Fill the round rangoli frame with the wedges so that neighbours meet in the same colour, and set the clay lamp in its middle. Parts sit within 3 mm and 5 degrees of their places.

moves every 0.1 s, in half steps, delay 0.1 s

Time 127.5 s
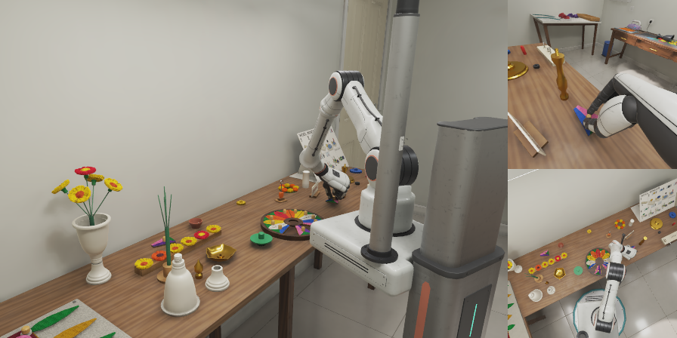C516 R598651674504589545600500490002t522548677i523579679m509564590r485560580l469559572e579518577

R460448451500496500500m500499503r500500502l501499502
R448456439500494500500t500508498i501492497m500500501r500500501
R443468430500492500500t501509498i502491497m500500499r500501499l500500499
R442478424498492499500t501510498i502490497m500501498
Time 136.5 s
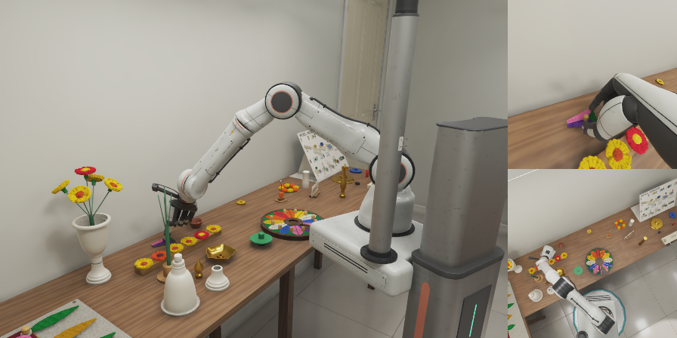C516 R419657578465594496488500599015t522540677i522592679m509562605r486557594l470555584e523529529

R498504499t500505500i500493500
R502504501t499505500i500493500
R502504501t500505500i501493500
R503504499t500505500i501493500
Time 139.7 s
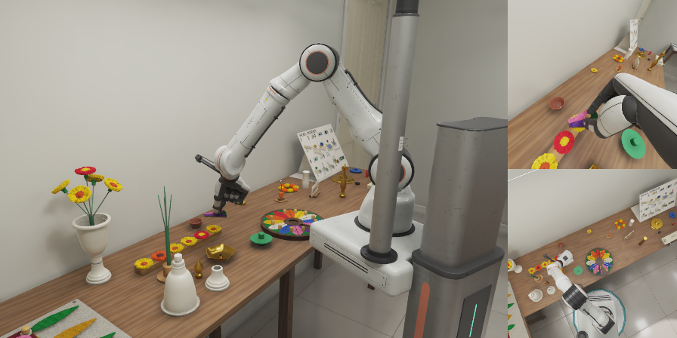C516 R474636590467593515545502589002t521548676i523579678m509564590r486561580l469559572e549499527

R608502516501530498500
R608502516501532498500
R607504515500532496500
R605504514500532496500
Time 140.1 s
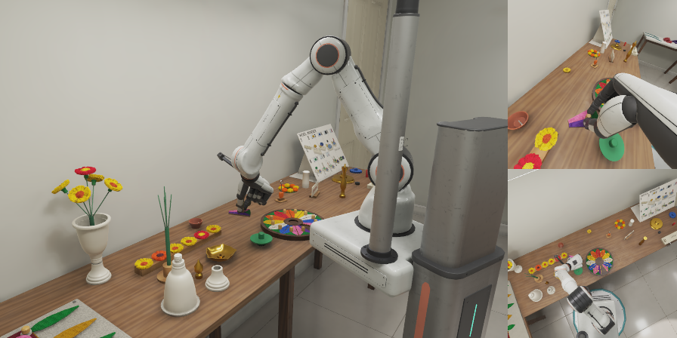C516 R497636594471593522564502577002t521548676i523579678m509564590r486561580l469559572e556495527

R607504513501532498500
R608506511501532498500
R608508511501532498500
R608510511501532498500
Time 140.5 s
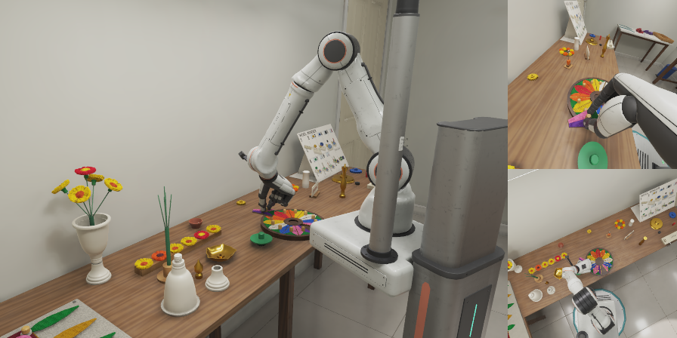C516 R520638597477593528580502560002t521548676i523579678m509564590r486561580l469559572e562493529

R608510511501534498500
R606514508501534498500
R602518506501532498500
R593524506501530498500
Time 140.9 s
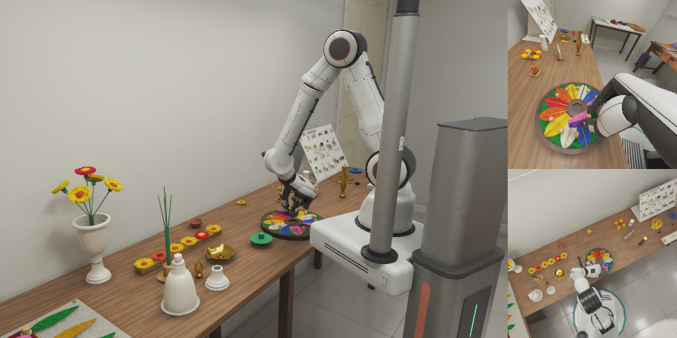C516 R543640599484593533592502539002t521548676i523579678m509564590r486561580l469559572e566492533

R581530502499528497500
R558534500499522497500
R540532500499514497500
R521520499499506497500
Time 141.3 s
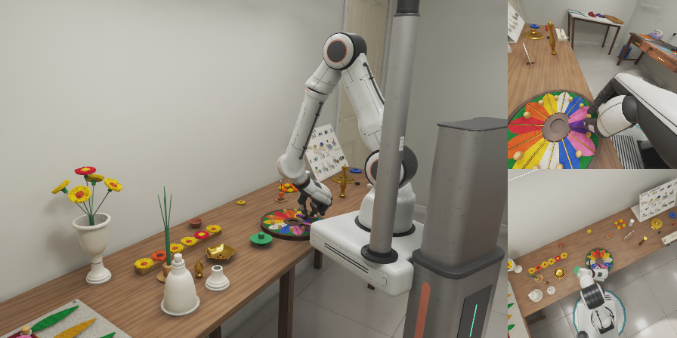C516 R559647600491593535597502522002t521548676i523579678m509564590r486561580l469559572e564495539

hold
Rt501510497i501491497
Rt501506499i501495499
Rt501505499i501496499m500499501r499499501l501499501
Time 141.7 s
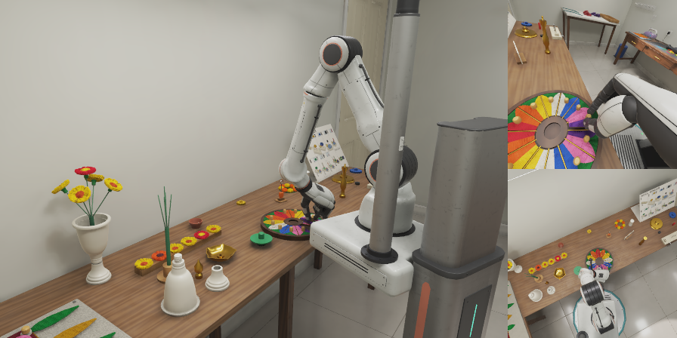C516 R560649600492594534598501521002t521548676i523580678m509564589r486561580l469559572e563496540

Rm500499502r500499502l501499502
R504506502m500499503r500499502l501499502
R505520503500502500500r500499502l501499502
R505528503
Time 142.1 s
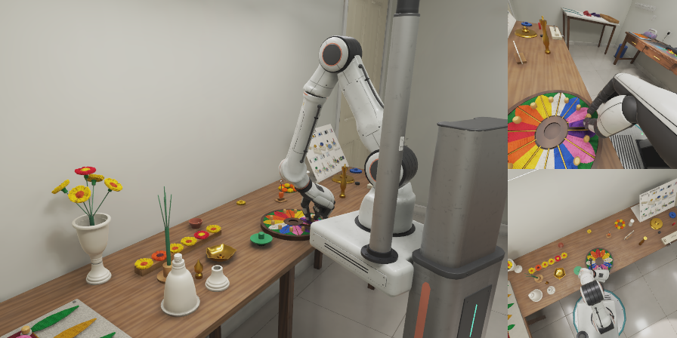C516 R561650600492594534598501521002t522548677i523580679m509563592r486560582l469558574e562497542

R504526500
R503520499i501494498m500500501
R503516499
R501512498
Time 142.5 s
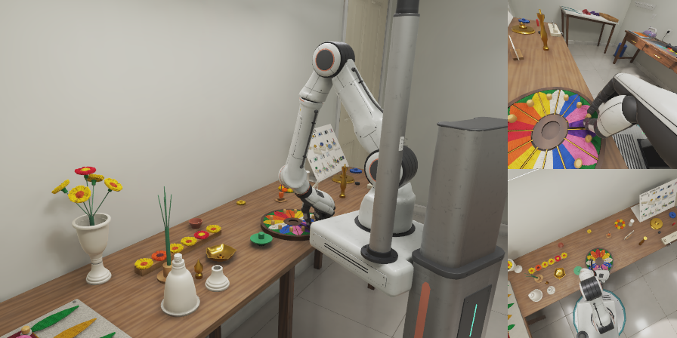C516 R561656601492594535598500520002t522548677i523580678m509563593r486559583l469558575e558500545

Ri500495499
Ri500494498
Rt501506498i501492497m500500499r500501499
Rt501508498i501492497m500500498r500501498l500501499
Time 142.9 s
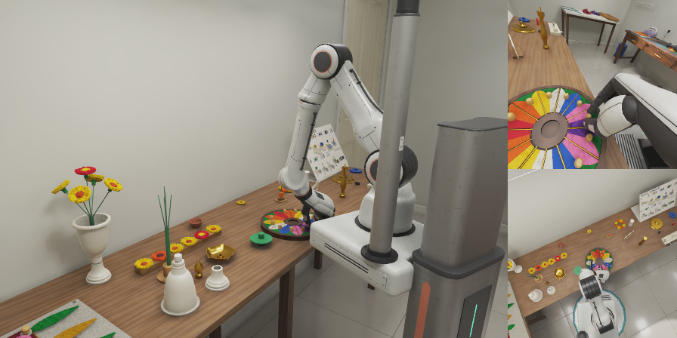C516 R561657601492594535598501520002t522548676i523580678m509563593r486559583l469558575e558501545

R502500501t500504499i500496499m500500499r500500499
R502498501t500500501i500500501m500500501r500499501l500500501
R503496499t500498500i500502500l500499501
R501496498t500497500i500503500
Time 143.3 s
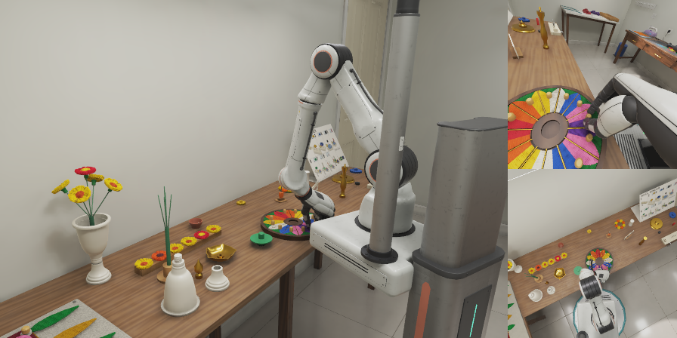C516 R561657601492594534598501520003t522547677i523581679m509563593r486559583l469558575e558500545

R500492500t500501500i500499500
R502486501t500501500i500501500
R503478499t500495500i499507500m500500503r500498504l501498503
R503472499t500489500i499513499m499502505r500498507l501499506
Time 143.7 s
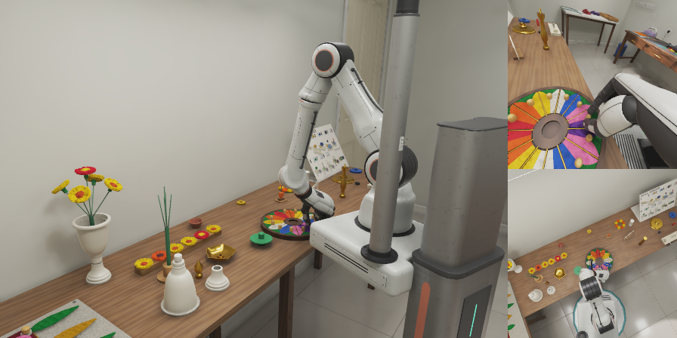C516 R561654601492594534598501520004t522547677i523582679m509563594r486559583l469557576e560499543

R500468500t500484500i499516500m499499508r500499506l501499505
R500464500t500490500m500498506r500501505l501500505
R487460503502494501500t500501500i499500500m500498505r500500503
R466456510504484502500t500499500i500502500r500500503
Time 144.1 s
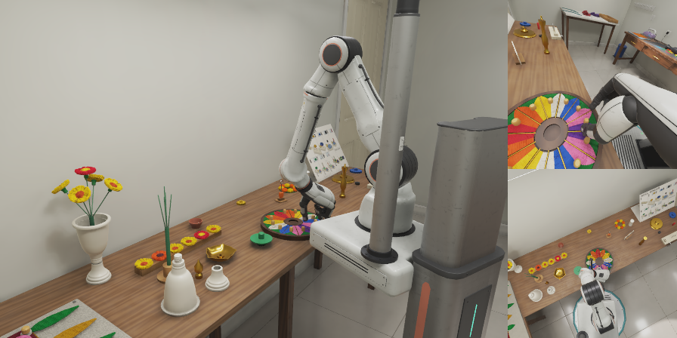C516 R561647601492593535598501521027t521532677i522599679m509562602r486558592l470556583e566494538

R444460515504474502500t500493500i500508500m500500502l500500501
R422470517503468504500t500486500i500514500
R411480518503464504500t500484500i499516500m500500501
R409486517503462504500t500490500
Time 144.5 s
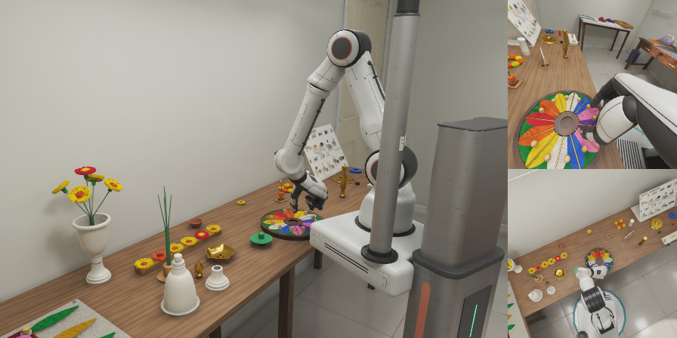C516 R546639604484593534592502540040t521523677i522609679m509562605r486558594l469556584e567492533

R405490516503462504500
R403494515503462504500
R402496514502462505500
R402498514502462505500
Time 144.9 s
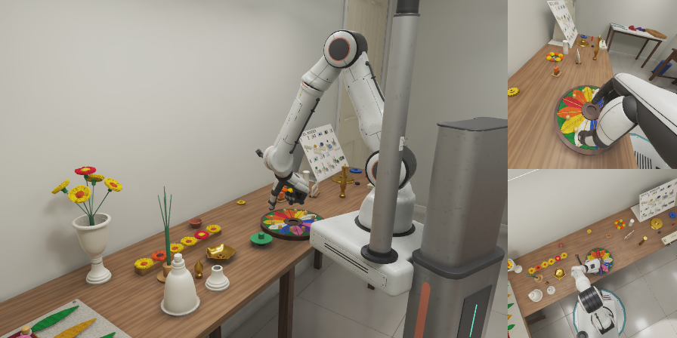C516 R524637607473592529576501565051t521516677i521617679m509562605r486558594l469556584e563493533

R402498514502462505500
R398500512502462505500
R398500512502462505500
R397500509502462505500
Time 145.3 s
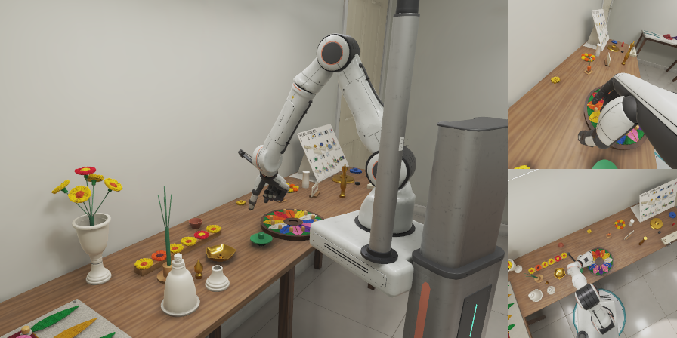C516 R501637610464591521555502584051t521516677i521617679m509562605r486558594l469556584e558496535

R397500509502462505500
R399504510503464504500
R399506510502464505500
R398508508502464505500
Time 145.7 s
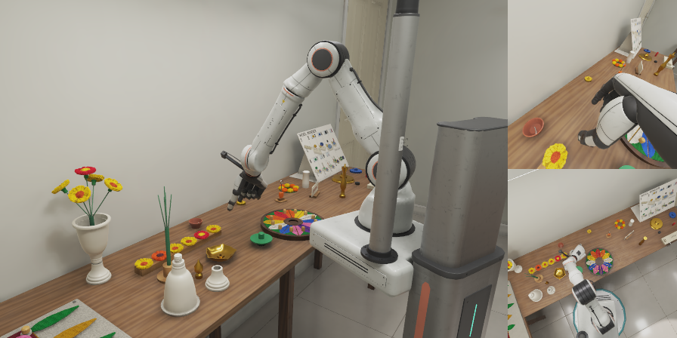C516 R477638612459590512529501596051t521516677i521617679m509562605r486558594l469556584e551502538

R403512506502466505500
R412516506502470505500
R427520504500476504500
R445522502501484503500
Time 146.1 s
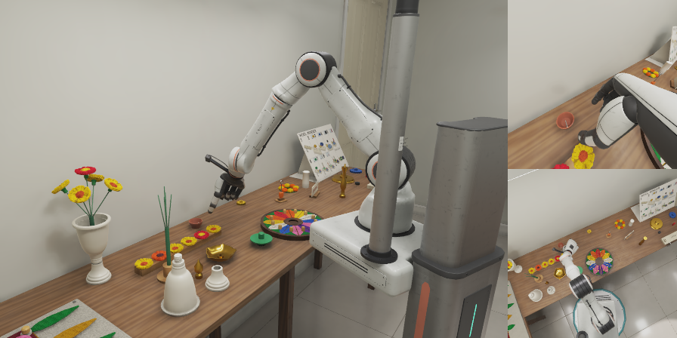C516 R456642613456590502505500600051t521516677i521617679m509562605r486558594l469556584e544509543

R464528500501492503500
R473536500
R482534500
R494516499
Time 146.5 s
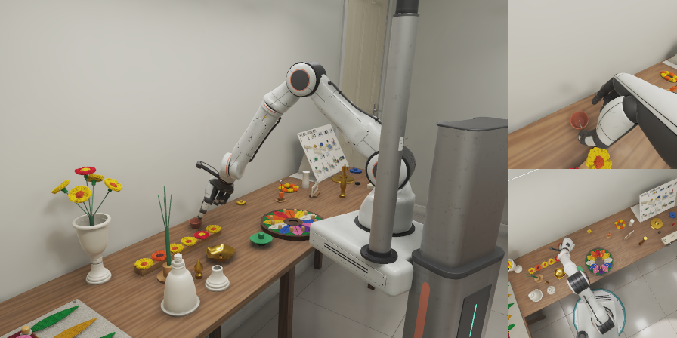C516 R448649613455590499499500600051t521516677i521617679m509562605r486558594l469556584e538516545

hold
hold
hold
R491516500
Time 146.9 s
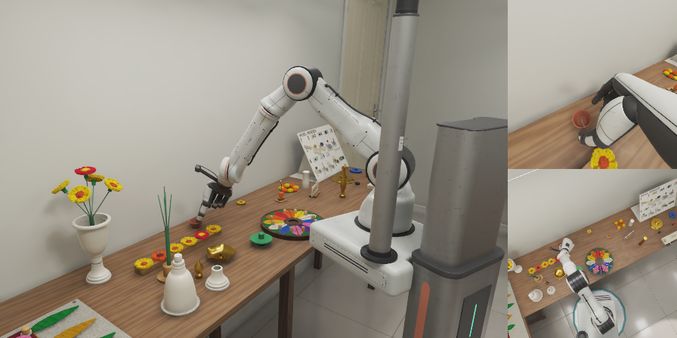C516 R447650613455589500500500600051t521516677i521617679m509562605r486558594l469556584e538516545

R479532498t500503500i501498500
R479534497t500505500i501499500
R487522498t500509499i500495499m500500497r500500498l501500498
R496512498t500503500m499500500r500499500l501500500
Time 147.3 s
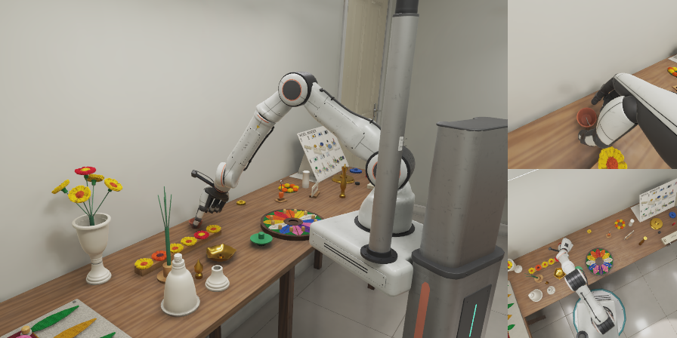C516 R443656612455589500500500600047t521520677i522615679m509562605r486558594l469556584e534522546

R500506500t500501500i500498500m500500501
R502500501t500505500i500495500m500500499r500500499l500500499
Rt500499500i500499500m500500501r500500501l500500501
Rt500501500i500498500m500500501
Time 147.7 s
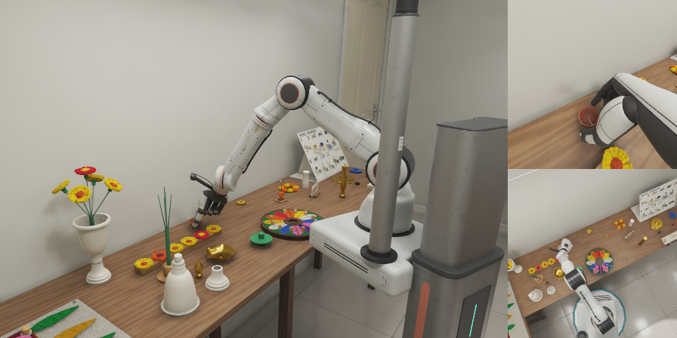C516 R442658612455589500500500600039t522526677i521610678m509562604r486557593l470556583e533523546

Rt500504500i500495500
Ri500495500
Rt500505500i500495500
Rt500505500i500495500
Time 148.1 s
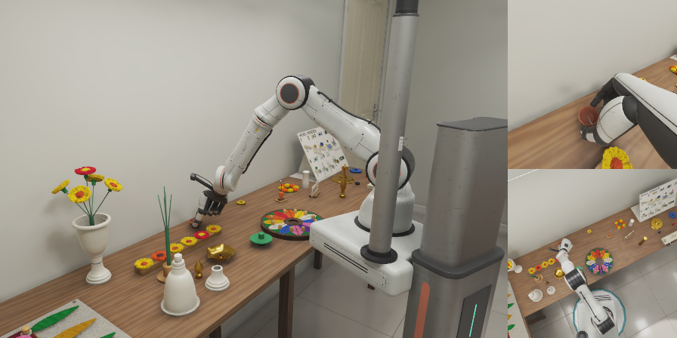C516 R443658612455589500500500600033t522529677i522605678m509562605r486557594l470556585e533523546

hold
Rt500501500i500499500
Rt500504499i500495499m500500499r500501498l500500499
Rt501509498i501491498m500499495r500500496l501500496
Rt501511498i501489498r500500496
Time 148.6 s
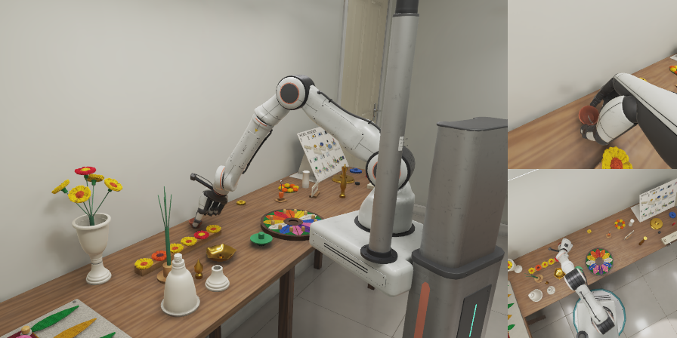C516 R443658612455589500500500600030t521531677i522603678m509562605r486557593l470556584e533523546

Rm500500495r500500496l501501496
Rm500500495r500500496l501501496
Rm500500496r500500496
Rm500500496r499501496l500501497
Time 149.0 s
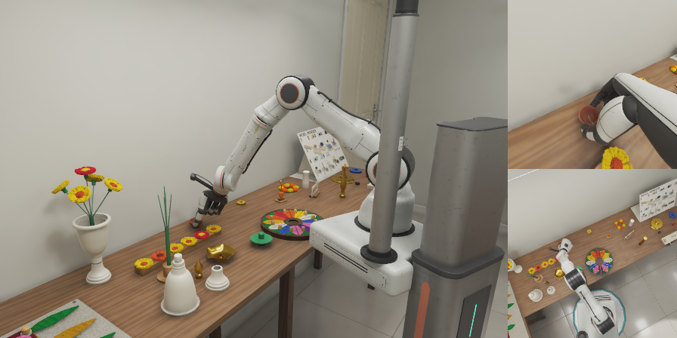C516 R443658612455589500500500600029t521532676i522602678m509561597r487557587l470557578e533523546

Rm500500496r499501496l500501497
R503496499m500500496r500501496l500501497
R503488499m500501496r500501496l500501497
R503478499
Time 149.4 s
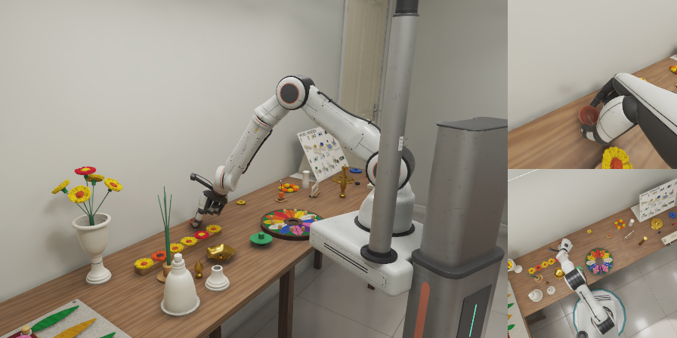C516 R443658612455589500500500600029t521532676i522602678m509561592r486558582l470558574e533523546

R503462499m500502498r499502498l500501498
R505450498
R524442501502504501500
R547442503501512503500r500502499
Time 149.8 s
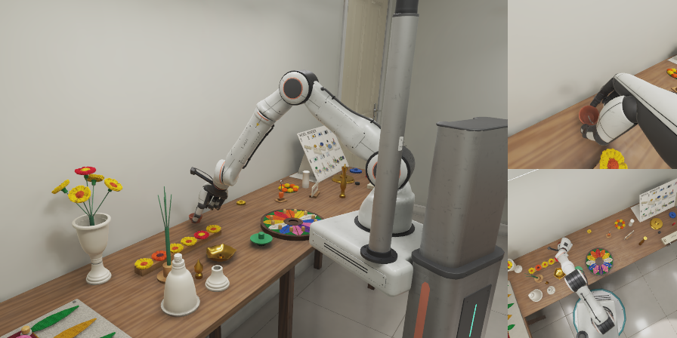C516 R443649612454589500500500600030t521532676i522602678m509564589r486559580l469559572e538516544

R572446507501520503500
R595456507500526500500
R606470506498530499500
R609480505498532499500
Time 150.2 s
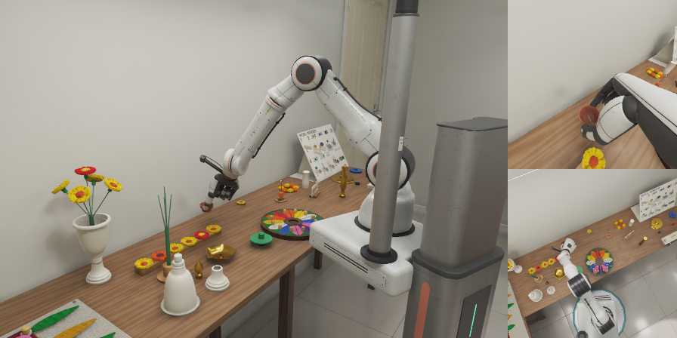C516 R460638614454588508516500599030t521532676i522602678m509564589r486561579l469559572e547505540

R609488505499532497500
R609492505499532497500
R610496503499532497500
R612498504501532498500
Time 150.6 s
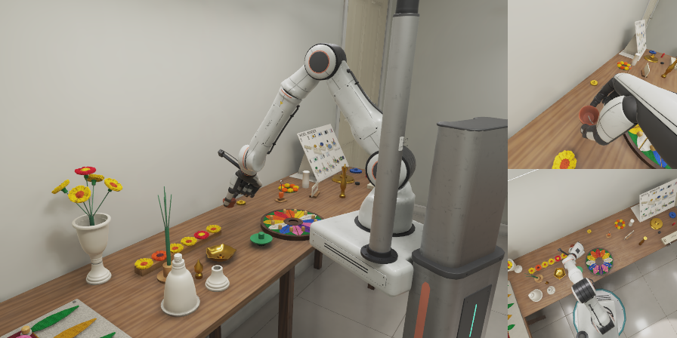C516 R484636615457588518539501592030t521532676i522602678m509564589r486561579l469559572e555499537

R610500503501532498500
R613504502499534497500
R609504500499534497500
R607508500501534498500
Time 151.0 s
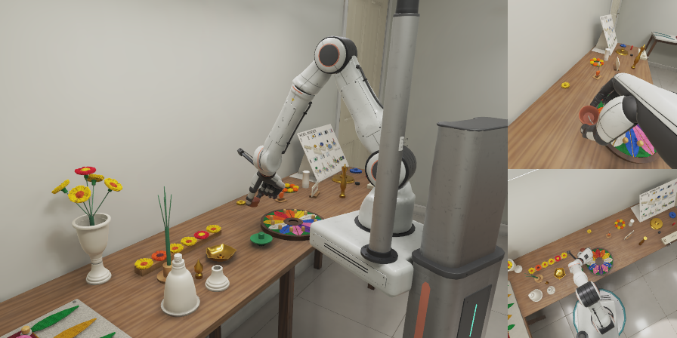C516 R507636616462588528560501580030t521532676i522602678m509564589r486561579l469559572e561495536

R610512499501534498500
R606516499501534498500
R597522499499532497500
R582528496500528496500
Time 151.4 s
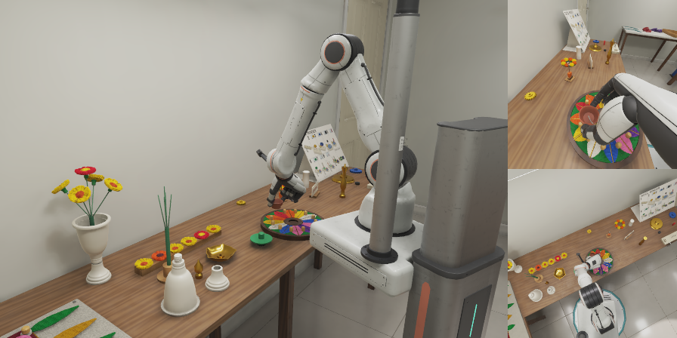C516 R531639616470588536578501563030t521532676i522602678m509564589r486561579l469559572e564494538

R562530497500522496500
R544530497497516496500
R523518498
hold
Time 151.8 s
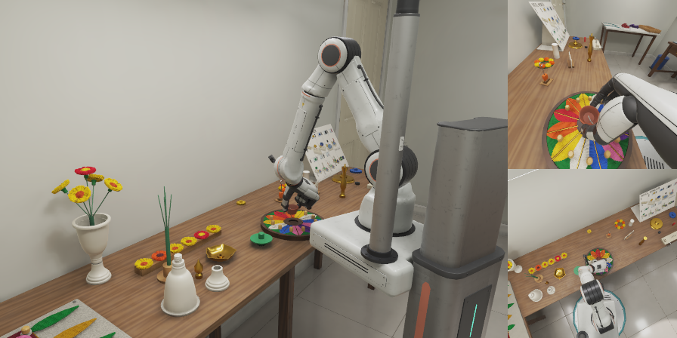C516 R543646616477589539586501551030t521532676i522602678m509564589r486561579l469559572e562497542

hold
hold
R503520499
R504540500
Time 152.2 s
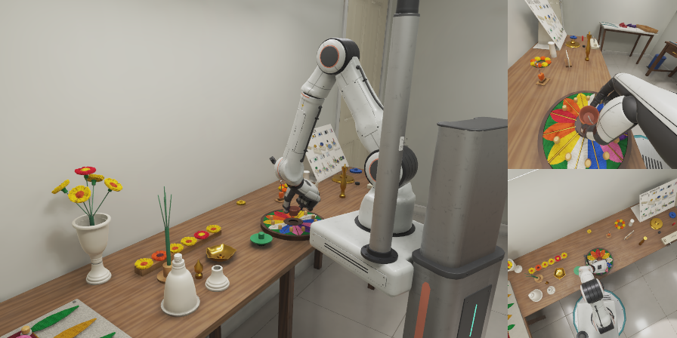C516 R543646616477589539586500551030t521532676i522602678m509564589r486561579l469559572e561498543

R504538500
R503526499
R501518498
R501514498
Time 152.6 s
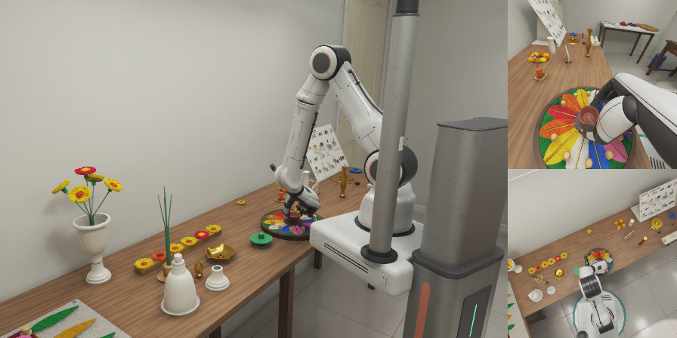C516 R543654616477589539586500551030t521532676i522602678m509564589r486561579l469559572e556503547

R503506499
hold
hold
hold
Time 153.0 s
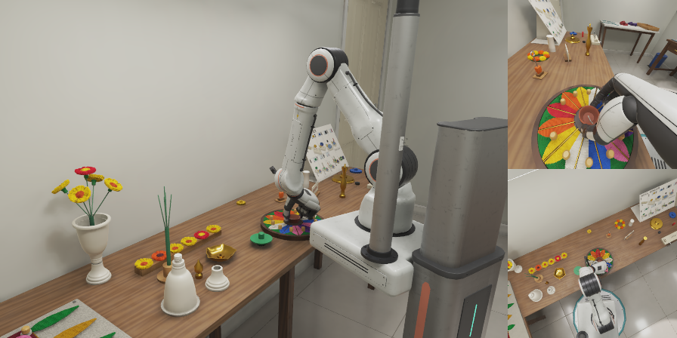C516 R543656616477589539586500551031t522531676i521603678m509564589r486561579l469559572e556503548

Rt500505499i500495499
R503498499t499500500i500500501
Rt500499500i500501500
R503496499t500499500i500501500
Rt500498500i500502500
R500492500t500497500i500503500
R500484500t500491500i500508500m500499506r500498505l501498505
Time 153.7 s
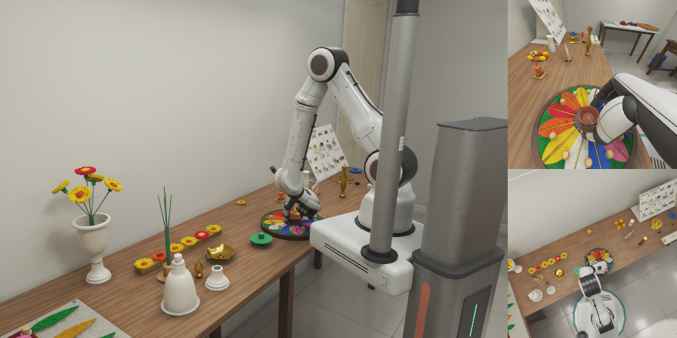C516 R543655616477589539586500551035t521529676i521606678m509564589r486561579l469559572e556503547

R501476498t500488500i500511500m500498510l500498505
R503468499m500498510r500496506l501498508
R502460501t500499500i500499500m500500508r500498507
R499448502502500501500t500497500i500502500m500500506r500499506l500500504
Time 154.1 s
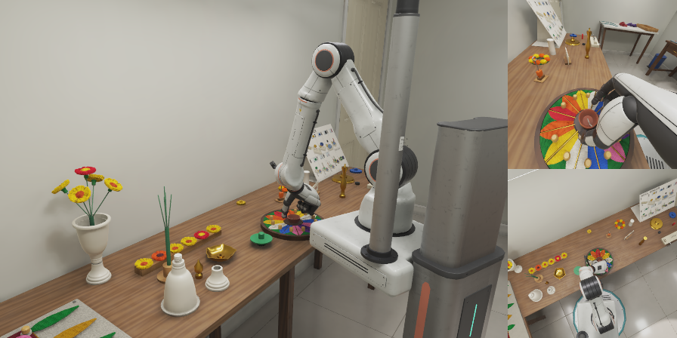C516 R543648616477589539586500551049t521518676i521615678m509561601r486557588l470556580e561498543

R500438500t500492500i500508500r500501505l500500502
R499426502502500501500t500487500i500513500m500500502r500500503l500500502
R499418502r500500503
R499422502l501499502
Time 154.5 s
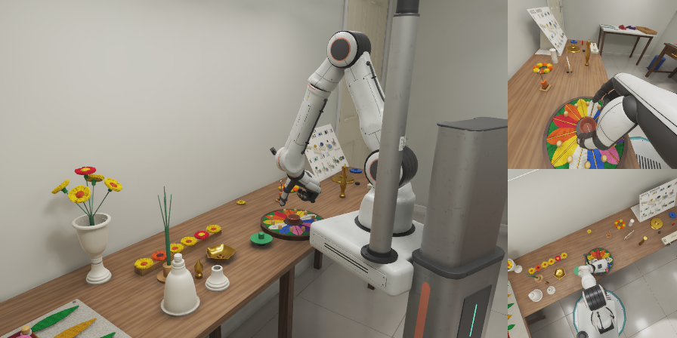C516 R543632616477589540586500551066t521507677i521626678m509562605r486557593l469556583e571490533

R499430502
R499442502498500499500
R500458500
R500476500
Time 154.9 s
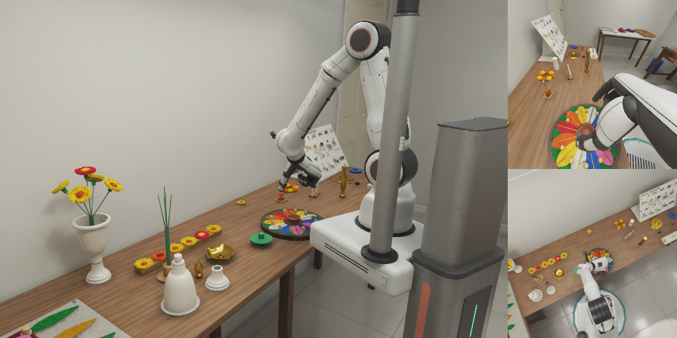C516 R543620616477589539586500551067t521505676i521627678m509562605r486557594l470555584e580486526

hold
hold
hold
hold
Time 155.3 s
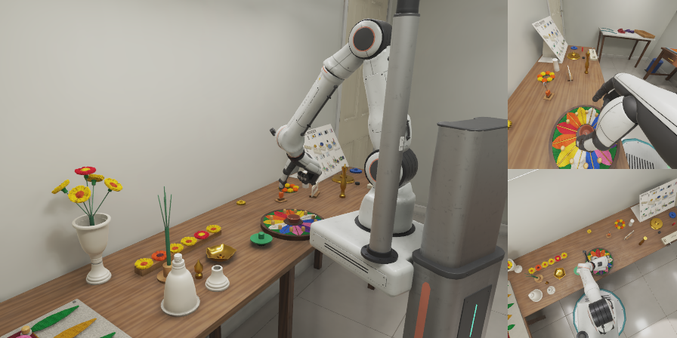C516 R543619616477589539586500551068t521505676i521627678m509562605r486557594l470555584e581486525

hold
hold
hold
hold
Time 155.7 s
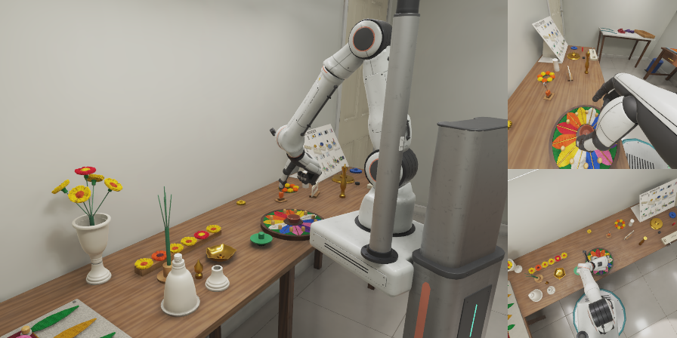C516 R543619616477589539586500551068t521505676i521627678m509562605r486557594l470555584e581486525

hold
hold
